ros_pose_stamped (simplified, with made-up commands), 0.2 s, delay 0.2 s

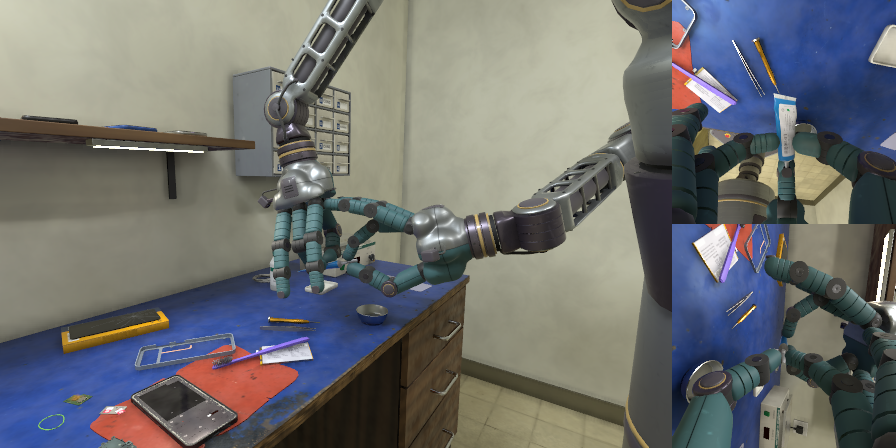R 500 400 149, 48 83 -28, 14 24 96, 3, tips 0 -18 231, 37 128 231, 0 13 233, -37 127 232. L 531 461 127, -14 -22 -96, 86 -51 0, 16, tips 0 27 208, 37 -125 233, 0 -18 211, -37 -124 232. Camera -229 556 336, 98 -15 -14, -15 -99 1
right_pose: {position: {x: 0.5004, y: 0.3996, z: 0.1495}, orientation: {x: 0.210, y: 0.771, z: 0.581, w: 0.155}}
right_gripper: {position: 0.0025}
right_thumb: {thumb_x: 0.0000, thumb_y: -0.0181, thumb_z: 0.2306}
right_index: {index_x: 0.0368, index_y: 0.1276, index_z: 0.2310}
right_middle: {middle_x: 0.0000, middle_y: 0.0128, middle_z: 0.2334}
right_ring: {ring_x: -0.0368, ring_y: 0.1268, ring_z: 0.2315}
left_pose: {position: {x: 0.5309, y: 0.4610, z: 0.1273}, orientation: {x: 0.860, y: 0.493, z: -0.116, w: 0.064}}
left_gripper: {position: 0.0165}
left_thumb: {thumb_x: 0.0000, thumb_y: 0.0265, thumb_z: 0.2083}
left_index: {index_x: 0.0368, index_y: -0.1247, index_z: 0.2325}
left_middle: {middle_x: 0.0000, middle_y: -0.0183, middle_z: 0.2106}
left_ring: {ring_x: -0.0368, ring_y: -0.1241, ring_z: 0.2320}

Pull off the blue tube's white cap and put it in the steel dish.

right_pose: {position: {x: 0.4979, y: 0.3952, z: 0.1506}, orientation: {x: 0.210, y: 0.772, z: 0.580, w: 0.155}}
right_gripper: {position: 0.0000}
right_thumb: {thumb_x: 0.0000, thumb_y: 0.0094, thumb_z: 0.2168}
right_index: {index_x: 0.0369, index_y: 0.1245, index_z: 0.2323}
right_middle: {middle_x: 0.0000, middle_y: -0.0292, middle_z: 0.2093}
right_ring: {ring_x: -0.0369, ring_y: 0.1241, ring_z: 0.2318}
left_pose: {position: {x: 0.5312, y: 0.4612, z: 0.1277}, orientation: {x: 0.860, y: 0.493, z: -0.116, w: 0.064}}
left_gripper: {position: 0.0016}
left_thumb: {thumb_x: 0.0000, thumb_y: 0.0140, thumb_z: 0.2003}
left_index: {index_x: 0.0369, index_y: -0.1248, index_z: 0.2322}
left_middle: {middle_x: 0.0000, middle_y: -0.0049, middle_z: 0.2051}
left_ring: {ring_x: -0.0369, ring_y: -0.1246, ring_z: 0.2320}
